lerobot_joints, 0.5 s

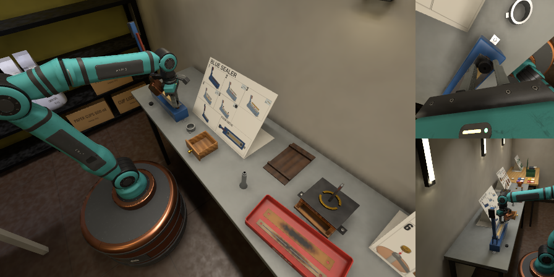R joints 17 -18 121 0 77 -140, 443 -121 98, 0 0 -100, -85 -53 0, 36. Base. Camera -87 -796 710, 50 46 -74, 60 -80 -9
{"j1.pos": 17.5, "j2.pos": -18.5, "j3.pos": 121.2, "j4.pos": -0.1, "j5.pos": 77.2, "j6.pos": -139.7, "grip.pos": 33, "forward.pos": 0.0, "left.pos": 0.0, "turn_left.pos": 0.0}

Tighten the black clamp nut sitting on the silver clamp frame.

{"j1.pos": 17.5, "j2.pos": -18.4, "j3.pos": 121.1, "j4.pos": -0.1, "j5.pos": 77.4, "j6.pos": -100.6, "grip.pos": 0, "forward.pos": -0.2, "left.pos": 0.0, "turn_left.pos": 0.0}
